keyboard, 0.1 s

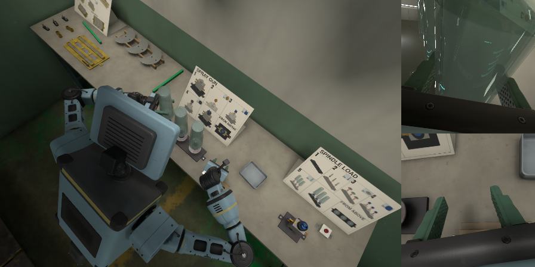R 184 1067 339, 38 72 58, 83 1 -55, 60. L -97 941 603, 94 -18 -28, 29 2 96, 73. Base. Camera 1190, 6 90 44, 100 -7 0

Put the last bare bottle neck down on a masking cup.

L> f2 x10
